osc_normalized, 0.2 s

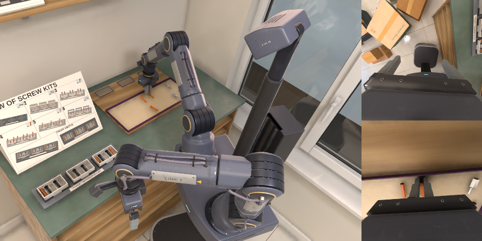R 124 -693 23, -1 1 -100, -91 -42 1, 10. L 429 117 318, 0 0 -100, 0 -100 0, 110. Base. Camera 535 535 1135, -33 -62 -71, -93 34 13

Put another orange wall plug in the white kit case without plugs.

[0.000, -0.003, 0.074, 0.000, 0.000, 0.000, 0.85, 0.000, 0.000, 0.000, 0.000, 0.000, 0.000, -1.00, 0.000, 0.000, 0.000]
